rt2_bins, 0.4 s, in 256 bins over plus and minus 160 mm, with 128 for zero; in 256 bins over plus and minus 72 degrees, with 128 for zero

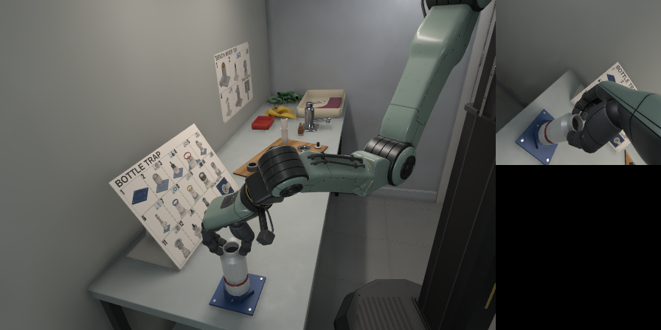R 606 283 148, -1 -22 -98, 97 -22 4, 33, tips 20 29 148, 31 81 150, 8 81 149, -14 51 67. Base. Camera 487 779 617, 11 -88 -47, -99 -7 -10

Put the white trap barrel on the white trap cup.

0 128 128 122 128 128 128 215 128 128 128 128 128 128 128 128 128 128 128 128 128 128 128
